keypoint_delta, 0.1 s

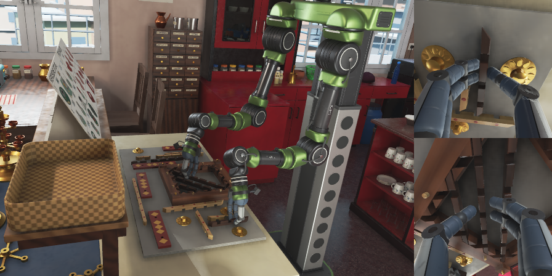R -22 734 1384, 1 100 -1, 44 0 90, 19, tips 0 -19 145, 12 18 146, -12 18 147. L 165 775 1135, -2 100 8, 31 9 -95, 8, tips 0 13 146, 12 -12 147, -12 -12 147. Base. Camera 808, 3 37 93, 100 -8 0

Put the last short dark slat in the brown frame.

R500500500498500496502500504t500500500i500500500m500499500 L500490501497499507502501491t500481491i500513494m500514494 B500500500
